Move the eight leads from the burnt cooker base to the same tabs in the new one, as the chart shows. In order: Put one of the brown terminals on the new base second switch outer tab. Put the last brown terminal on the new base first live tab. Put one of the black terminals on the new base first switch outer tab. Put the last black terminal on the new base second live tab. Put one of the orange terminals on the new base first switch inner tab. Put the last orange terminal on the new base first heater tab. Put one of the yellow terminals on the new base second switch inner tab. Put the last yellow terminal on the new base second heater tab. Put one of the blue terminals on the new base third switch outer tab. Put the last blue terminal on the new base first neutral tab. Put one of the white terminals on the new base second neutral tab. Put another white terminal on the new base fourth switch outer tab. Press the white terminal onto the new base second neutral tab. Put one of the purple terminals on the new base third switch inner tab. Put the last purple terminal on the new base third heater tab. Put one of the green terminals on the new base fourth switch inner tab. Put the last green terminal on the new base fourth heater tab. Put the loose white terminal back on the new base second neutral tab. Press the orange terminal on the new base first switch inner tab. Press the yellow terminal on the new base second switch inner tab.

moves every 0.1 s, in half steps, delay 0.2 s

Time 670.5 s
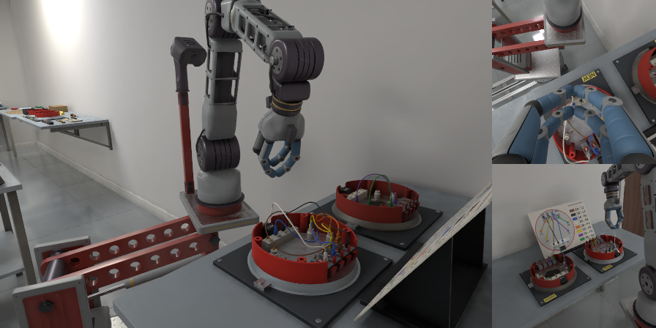C516 R513552423488591540596500530000t518494646i518506646m482506646r482493646e487466481

Ri500496498
hold
Rt500503499
Rt500490501i500507500m500507500r500493500
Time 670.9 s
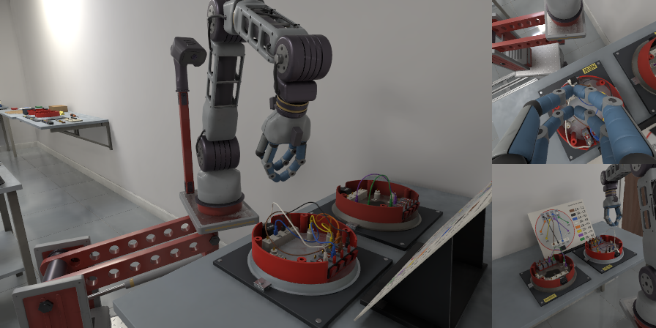C516 R514552418488591540595500530000t518493645i518506646m482506646r482493646e488467478

Rt500489501
Rr500493501
Ri500508501m500506501r500495501
Rt500499500
hold
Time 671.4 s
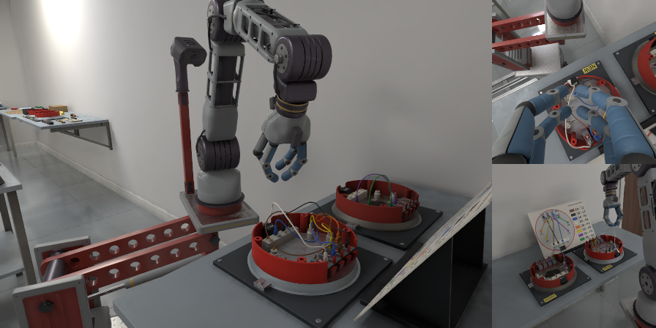C516 R514552418488591540595500530013t518483647i518512646m482512646r482487646e488467478

Rt500501500i500501500m500501500
hold
Rm500499500r500501500
Rt500501500
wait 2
R495516495498506500500
R488534492494512501500
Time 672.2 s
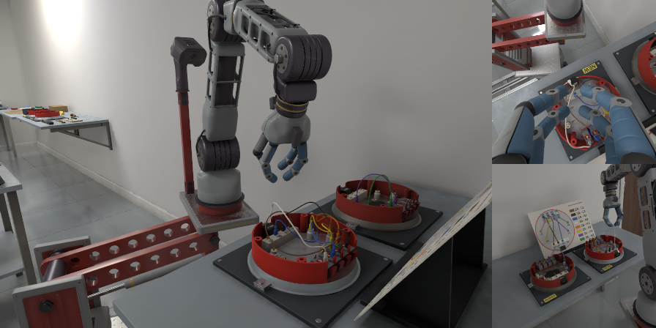C516 R514552418488591540595500530017t518484646i518517647m482514647r482486647e488467478

R484548491494514499500
R486552492494514499500
R491550493
R495544497498504500500
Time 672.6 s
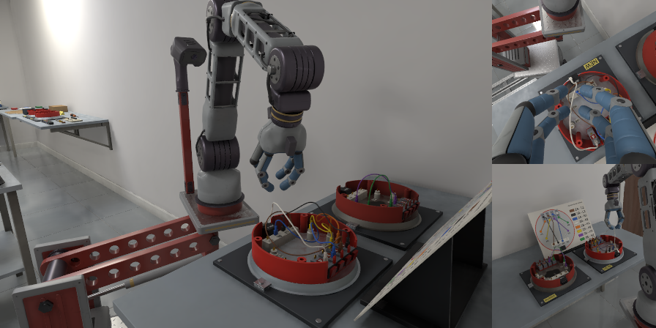C516 R511560417491592537598500522017t518484646i518517647m482514647r482486647e487468476

R498534498
R500524500
R500512500
R500504500
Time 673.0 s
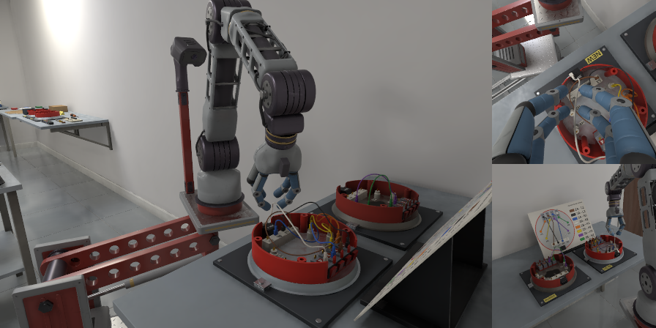C516 R510569416492593537598501518017t518484646i518517647m482514647r482486647e487469474

hold
hold
Rm500492498r500508498
Rm500491497r500509497
Rm500491497r500509497
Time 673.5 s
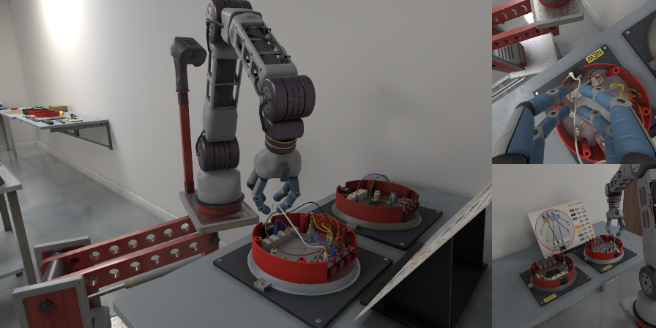C516 R510570416492593536598501519017t518484646i518517647m482513646r482487647e487469473

Rm500493498r500507498
hold
hold
Rr500504498
Rm500496498
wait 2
R498492511496498499500
R496482523491496497500
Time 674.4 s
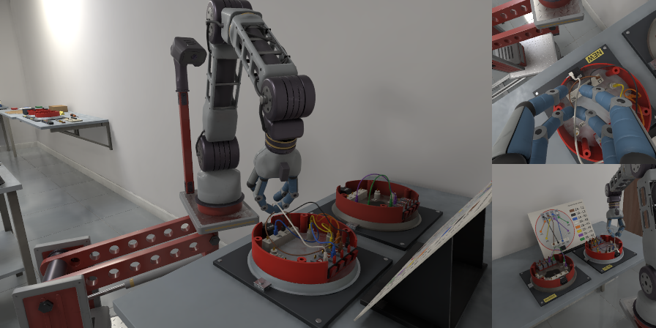C516 R510570416492593536598501519017t518484646i518517647m482506645r482494645e487469473

R494472536487492498500
R495470541486490498500
R496468545485490496500
R498468547485490495500
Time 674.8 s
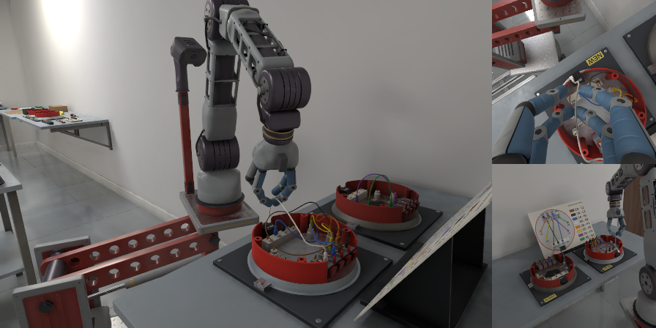C516 R509565421492595529597501523017t518484646i518517647m482506645r482494645e484464486

R501474551485490495500
R503480552485488496500
R505488554485488495500
R509494553485490495500
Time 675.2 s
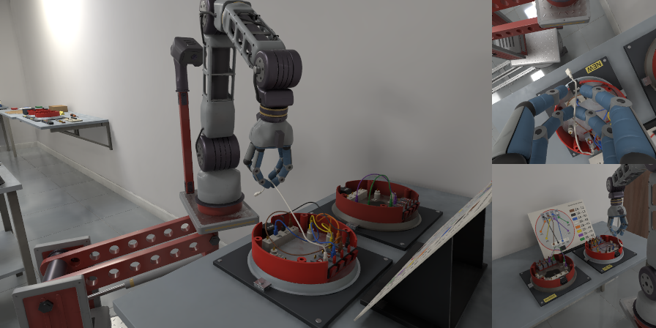C516 R509559432494598517595501530017t518484646i518517647m482506645r482494644e479460503

R510500545487490494500
R508502533489492496500
R505500517
R501500506
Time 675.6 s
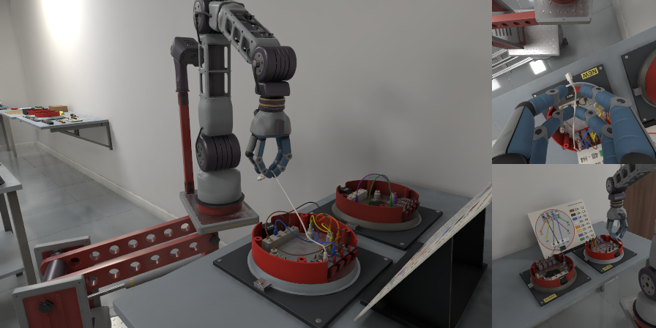C516 R511559442497600506593501538017t518484646i518517647m482506645r482494644e473459517

hold
hold
hold
hold
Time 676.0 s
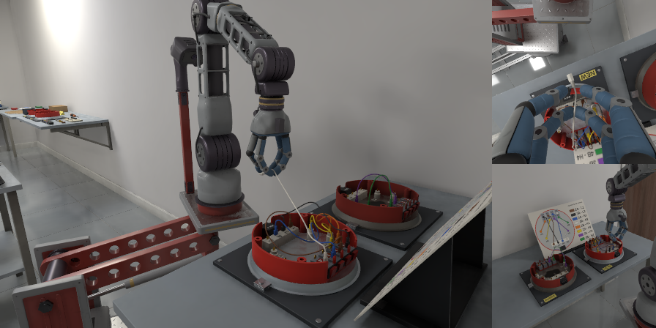C516 R511559443497600505592501539017t518484646i518517647m482506644r482494644e472459518

hold
R500498502495500507500
R501498506491498516500
R500498512488498524500
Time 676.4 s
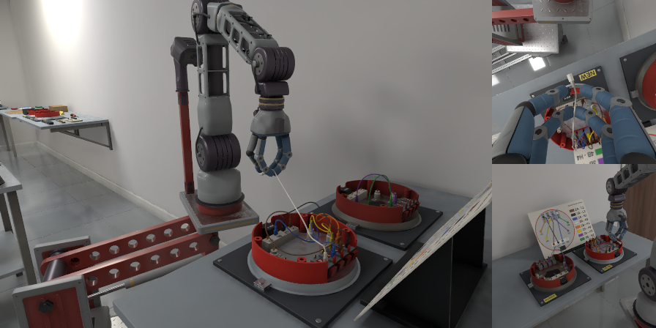C516 R511559443497600504592501538017t518484646i518517647m482506644r482494644e472459518

R500496512487498529500
R500496512485498531500
R500496512485498529500
R500496510486498525500
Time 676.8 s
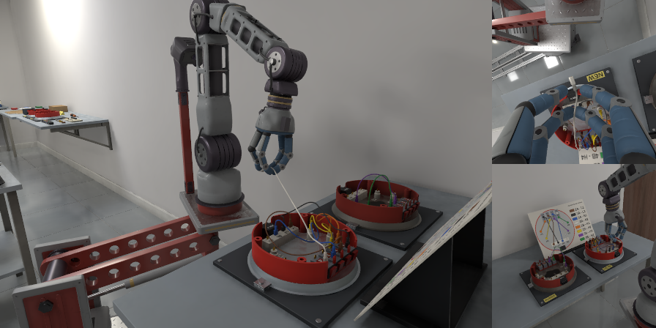C516 R511558445478597494589522539017t518484646i518517647m482506644r482494644e472459518

R501498506489498520500
R501500504
hold
R498500500500500500500
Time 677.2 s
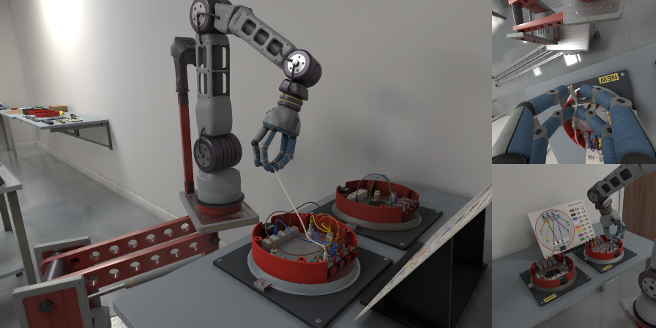C516 R510557447462591485583541537017t518484646i518517647m482506645r482494644e474459516

hold
hold
hold
R502500498502498502500
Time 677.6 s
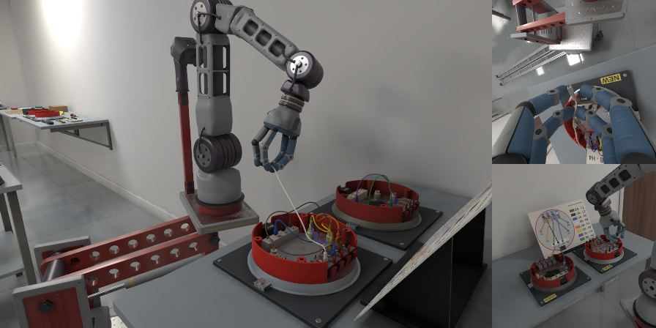C516 R510557447462591485583541537017t518484646i518517647m482506645r482494644e473459517

R501500496505496503500
R501502496504494501500
R501502496504494501500
hold
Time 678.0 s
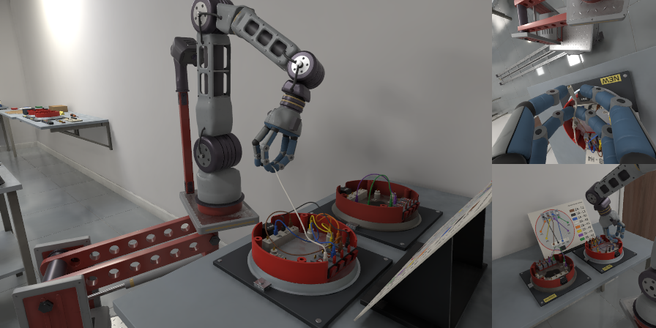C516 R510557446461591486582541540017t518484646i518517647m482506644r482494644e475459515

R500500500
hold
hold
Rt500509500i500495501
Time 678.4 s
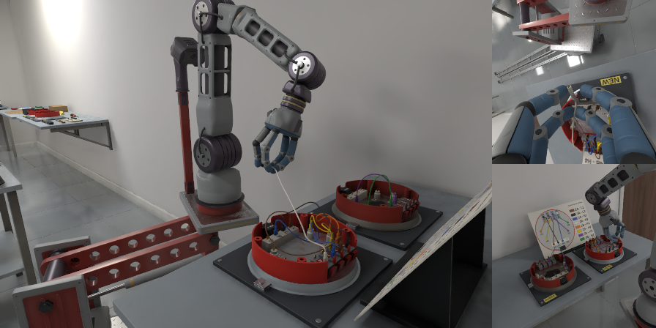C516 R510557446461591487581541542017t518484646i518517647m482506644r482494644e475459515

Ri500494500
Rt500508499i500494499
Rt500504499i500492498
Rt500503499i500492498
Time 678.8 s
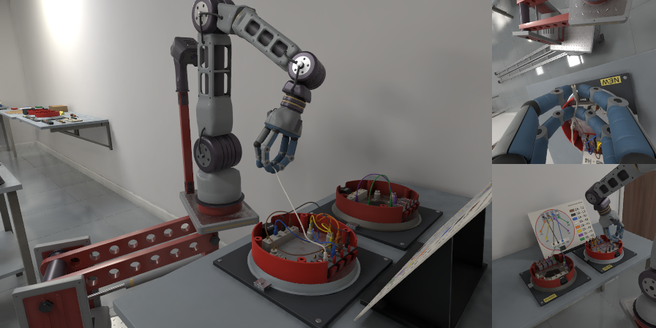C516 R510557446461591486581541542005t518492647i518512647m482506644r482494644e475459515

Rt500504499i500492498
Rt500506498i500491497
Rt500508497i500490496
Rt500509496
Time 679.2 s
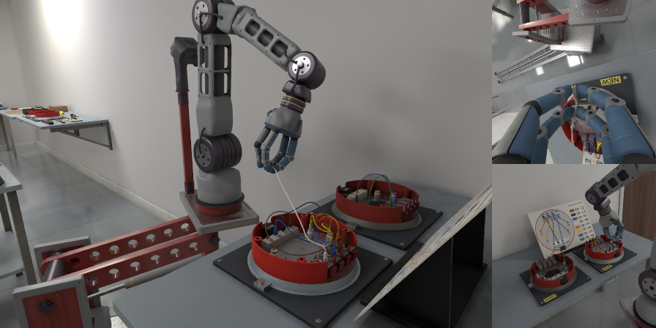C516 R510557446461591486581541542002t518492647i518510647m482506644r482494644e475459515

Rt500510495
hold
hold
Rt500499500i500498499m500501502r500499502
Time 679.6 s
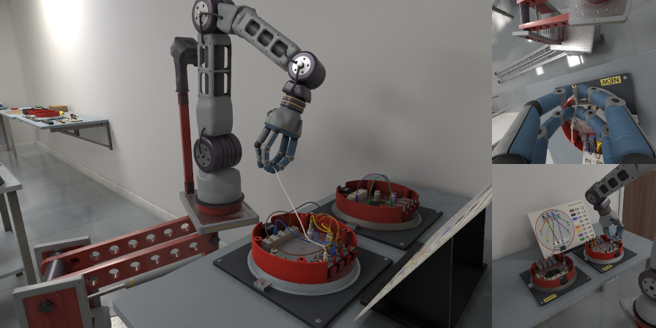C516 R510557446461591486581541542001t518494646i518511647m482506644r482494644e475459515

Rt500498501m500500502r500500502
Rm500498502r500501502
Rm500496500r500504500
Rm500495500r500505500
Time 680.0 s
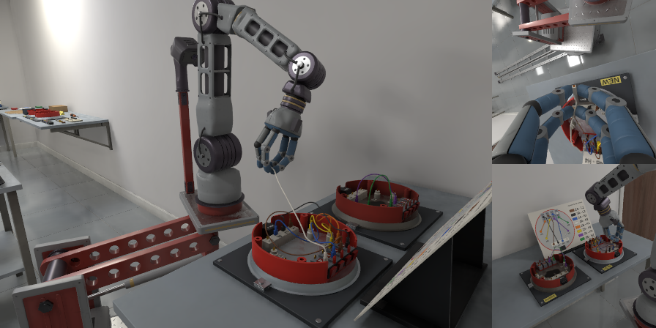C516 R510557446461591486581541542004t518491647i518511647m482507647r482493647e475459515

Rm500494499r500506499
Rt500502499m500498499r500502499
Rt500507497i500490496m500491495r500509495
Rt500512495i500484493m500484492r500516492
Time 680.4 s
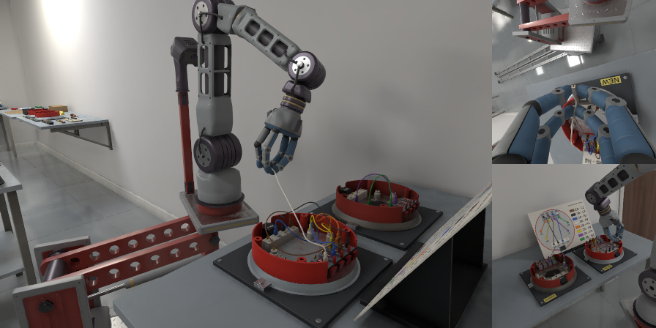C516 R510557446461591486581541542004t518491647i518511647m482506648r482494648e475459515

Rt500514493i500480490m500480489r500520489
Rt500513494
hold
Ri500481491
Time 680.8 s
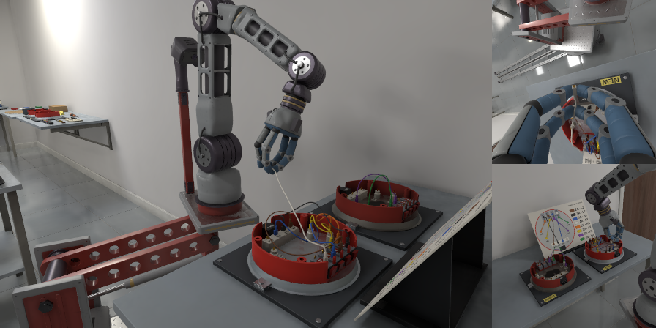C516 R510557446461591486581541542001t518493646i518510646m482505647r482495647e475459515

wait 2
R500504498508502501500
R500510498518504501500
R500516498525506502500
R498518498531508503500
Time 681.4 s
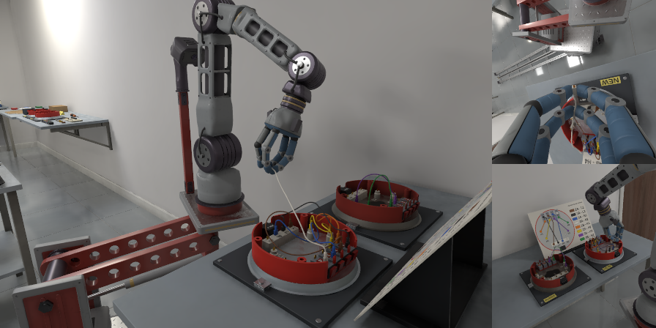C516 R510558446460591491581540543001t518493646i518510646m482505647r482495647e477459512

R498520498533510504500
R498522498533510504500
R498522498533510504500
R498520498535510504500
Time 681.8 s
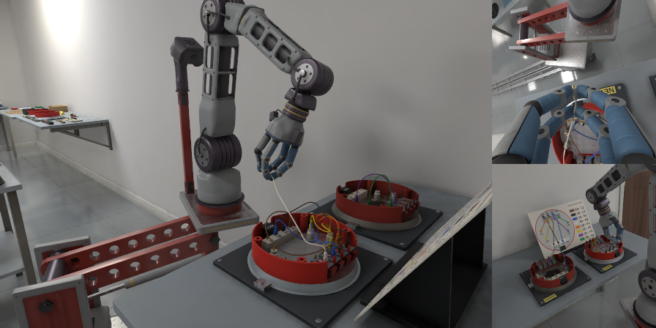C516 R510562446458590514583532545001t518493646i518510646m482505647r482495647e485461501

R498520500535508504500
R498522500533508504500
R498524500533510504500
R496522501535510504500
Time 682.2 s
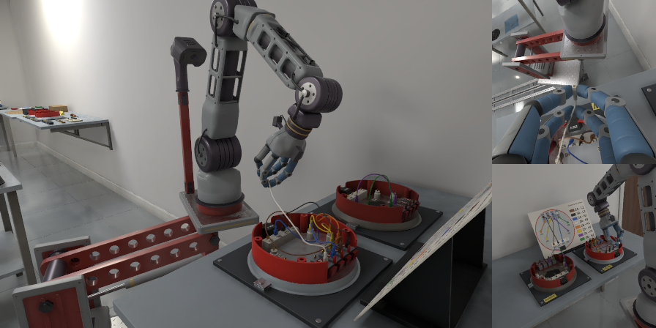C516 R509566447457581540586522547001t518493646i518510646m482505647r482495647e493465487

R496522501535510504500
R498522502533508502500
R496522503533508502500
R496522503533510504500
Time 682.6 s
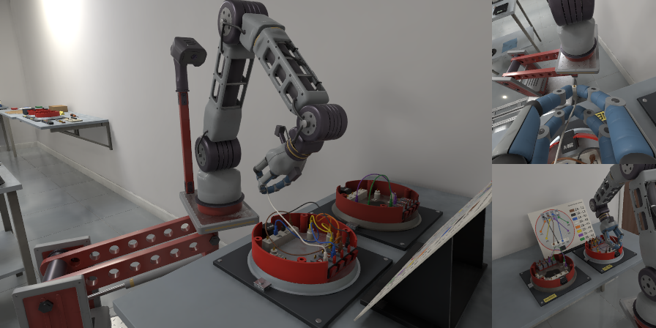C516 R509571448459566562588513545001t518493646i518510646m482505647r482495647e498472472

R497522505533510504500
R499522504533508504500
R498518502527508503500
R498514502521506502500
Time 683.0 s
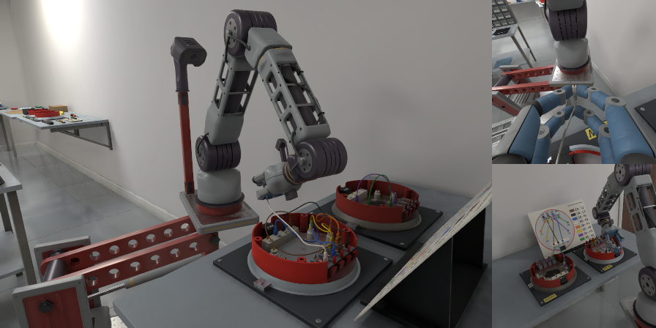C516 R508575449462547579591505541001t518493646i518510646m482505647r482495647e502481459

R498506502
hold
R498500500500500500500
R500500500
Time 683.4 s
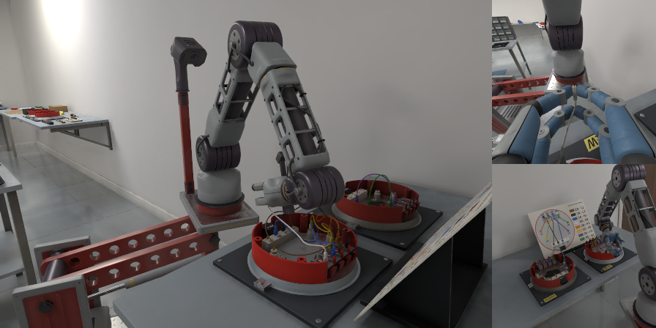C516 R508577450464536586592501538001t518493646i518510646m482505647r482495647e502485454

hold
R499500504
R497500509
R495500509
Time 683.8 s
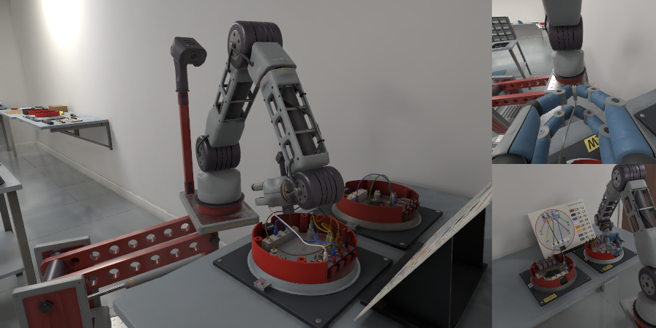C516 R508577450464536586592501538001t518493646i518510646m482505647r482495647e502485454

R495500509
R496500511
R496500511
R496500511
